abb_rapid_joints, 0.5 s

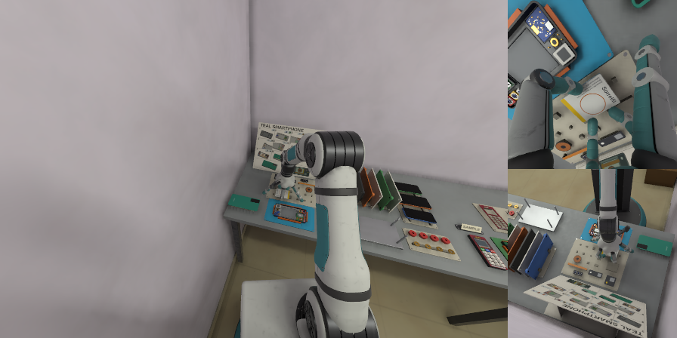R joints 0 39 97 1 44 16, 621 1 29, 0 1 -100, 96 -29 -1, 55, tips 0 -36 138, 101 -33 139, 20 29 138, -20 29 138, -105 -34 136. Torso joints 633. Base. Camera 26 184 780, 73 -2 -69, -3 -100 0
MoveAbsJ [0.2,38.8,97.3,0.8,44.0,15.9], vmax, fine, tool0;
g_MoveTo 55.1;
Set_thumb [0.0,-36.1,137.8];
Set_index [100.7,-32.8,139.3];
Set_middle [20.3,28.8,137.5];
Set_ring [-20.3,28.9,137.6];
Set_little [-105.1,-34.1,136.1];
Set_torso [632.5];
Set_base [0.0,0.0,0.0];

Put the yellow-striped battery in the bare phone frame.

MoveAbsJ [1.7,27.0,118.8,-0.1,33.8,15.5], vmax, fine, tool0;
g_MoveTo 40.1;
Set_thumb [0.0,-33.6,137.2];
Set_index [105.5,-34.3,134.9];
Set_middle [19.4,26.4,136.6];
Set_ring [-19.5,26.5,136.9];
Set_little [-105.6,-34.4,135.9];
